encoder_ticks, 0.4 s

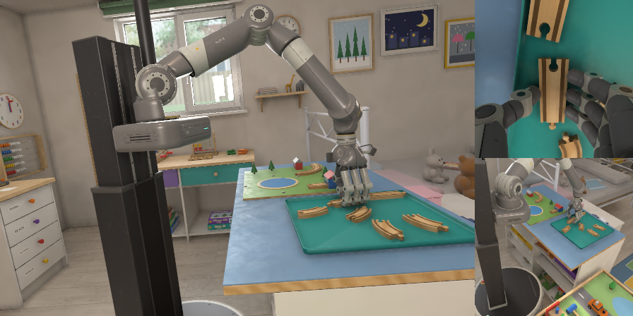R joints -38 59 -27 95 31 42 38, 604 170 808, 0 0 -100, 47 -88 0, 35, tips 0 -31 176, 30 27 178, 0 28 178, -30 29 178. Torso joints 826. Base. Camera 591 -783 1121, -34 92 -17, 94 33 -10
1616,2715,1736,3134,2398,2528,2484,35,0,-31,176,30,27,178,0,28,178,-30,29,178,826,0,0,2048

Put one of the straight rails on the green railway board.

1600,2682,1720,3152,2377,2550,2491,20,0,-21,173,30,21,176,0,22,177,-30,24,177,826,0,0,2048
